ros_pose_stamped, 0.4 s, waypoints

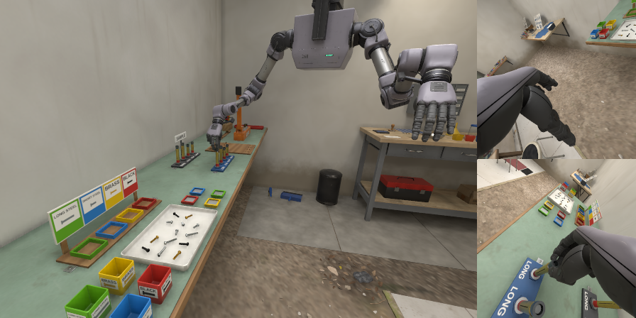R 373 -432 121, -1 1 -100, 96 30 -1, 11, tips 15 34 124, 22 60 125, 5 59 124, -12 42 56, -28 40 51. L 592 425 353, 0 0 -100, -100 0 0, 96, tips 15 12 123, 26 -105 124, 5 -106 125, -16 -106 122, -40 -102 103. Base. Camera 1376 327 464, -81 -50 -31, -53 85 2
right_pose: {position: {x: 0.3734, y: -0.4317, z: 0.1208}, orientation: {x: -0.593, y: -0.805, z: 0.002, w: 0.007}}
right_gripper: {position: 0.0111}
right_thumb: {thumb_x: 0.0147, thumb_y: 0.0336, thumb_z: 0.1235}
right_index: {index_x: 0.0217, index_y: 0.0605, index_z: 0.1246}
right_middle: {middle_x: 0.0050, middle_y: 0.0589, middle_z: 0.1245}
right_ring: {ring_x: -0.0117, ring_y: 0.0423, ring_z: 0.0560}
right_little: {little_x: -0.0277, little_y: 0.0401, little_z: 0.0510}
left_pose: {position: {x: 0.5924, y: 0.4248, z: 0.3532}, orientation: {x: 0.707, y: -0.707, z: 0.000, w: 0.000}}
left_gripper: {position: 0.0960}
left_thumb: {thumb_x: 0.0150, thumb_y: 0.0120, thumb_z: 0.1231}
left_index: {index_x: 0.0259, index_y: -0.1054, index_z: 0.1244}
left_middle: {middle_x: 0.0050, middle_y: -0.1062, middle_z: 0.1253}
left_ring: {ring_x: -0.0161, ring_y: -0.1063, ring_z: 0.1217}
left_little: {little_x: -0.0397, little_y: -0.1020, little_z: 0.1032}
base: {forward: 0.0000, left: 0.0000, turn_left: 0.000}

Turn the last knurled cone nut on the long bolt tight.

right_pose: {position: {x: 0.3726, y: -0.4303, z: 0.1199}, orientation: {x: -0.867, y: -0.499, z: 0.002, w: 0.002}}
right_gripper: {position: 0.0000}
right_thumb: {thumb_x: 0.0176, thumb_y: 0.0527, thumb_z: 0.1165}
right_index: {index_x: 0.0207, index_y: 0.0505, index_z: 0.1216}
right_middle: {middle_x: 0.0050, middle_y: 0.0499, middle_z: 0.1205}
right_ring: {ring_x: -0.0116, ring_y: 0.0423, ring_z: 0.0560}
right_little: {little_x: -0.0274, little_y: 0.0397, little_z: 0.0512}
left_pose: {position: {x: 0.5923, y: 0.4249, z: 0.3533}, orientation: {x: 0.707, y: -0.707, z: 0.000, w: 0.000}}
left_thumb: {thumb_x: 0.0150, thumb_y: 0.0119, thumb_z: 0.1231}
base: {forward: -0.0001, left: -0.0001, turn_left: 0.000}
